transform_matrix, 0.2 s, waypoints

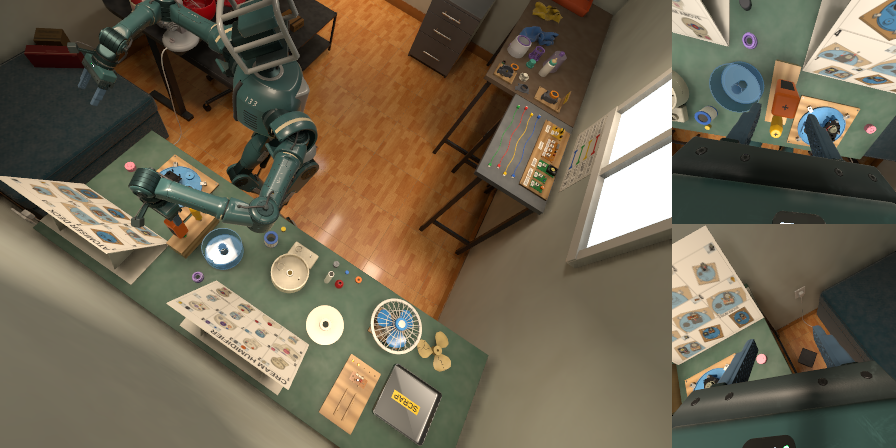R 566 -274 281, 70 11 -70, 15 -99 -1, 78. L 503 263 268, 0 -1 -100, 45 -89 0, 62. Base. Camera 426 801 1273, -35 -25 -91, -84 51 18
right matrix: 0.697 0.151 0.701 0.566 0.102 -0.988 0.112 -0.274 0.710 -0.007 -0.704 0.281; gripper: 0.078
left matrix: 0.895 0.446 -0.001 0.503 0.446 -0.895 -0.006 0.263 -0.004 0.004 -1.000 0.268; gripper: 0.062
base: 0.000 0.000 0.000

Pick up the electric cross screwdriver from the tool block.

right matrix: 0.697 0.151 0.701 0.566 0.102 -0.988 0.112 -0.274 0.710 -0.007 -0.705 0.281
left matrix: 0.895 0.446 -0.001 0.502 0.446 -0.895 -0.006 0.261 -0.004 0.005 -1.000 0.247
